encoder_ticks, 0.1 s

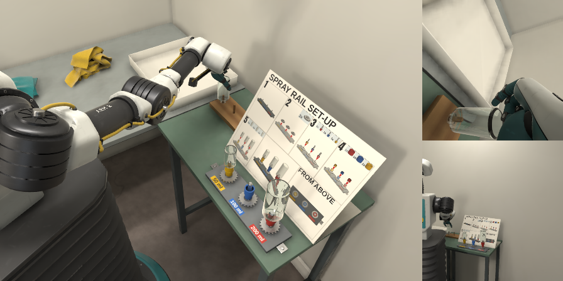R joints 60 -14 30 11 -47 -68, 736 -39 898, 43 -22 -87, 45 89 0, 41, tips 15 8 124, 15 85 125, 6 43 74, -10 40 66, -21 39 60. Torso joints 378. Base. Camera -96 -582 1631, 56 40 -72, 58 -81 0
2732,1892,2389,2172,1515,1270,41,15,8,124,15,85,125,6,43,74,-10,40,66,-21,39,60,378,0,0,2048

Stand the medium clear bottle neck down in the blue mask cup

2734,1893,2382,2175,1518,1268,40,15,10,124,15,83,125,6,43,74,-10,40,66,-21,39,60,378,0,0,2048
